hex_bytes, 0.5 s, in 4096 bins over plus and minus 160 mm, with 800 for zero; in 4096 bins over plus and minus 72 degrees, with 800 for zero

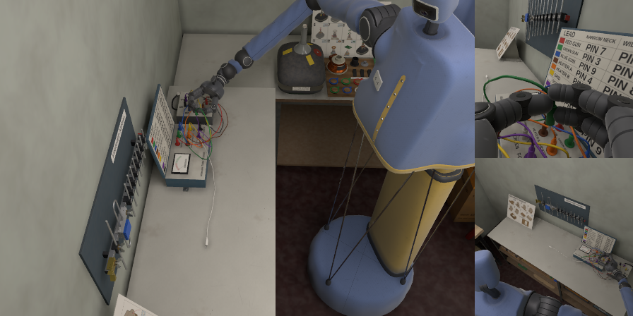R -207 1498 1503, -52 10 -85, -85 -12 51, 0, tips 0 -13 159, 15 3 160, -15 10 160. Base. Camera 2503, -1 77 64, 100 2 0

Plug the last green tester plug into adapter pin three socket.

6A7BAA2547948518D2FFF800800800800800800800800800800800800
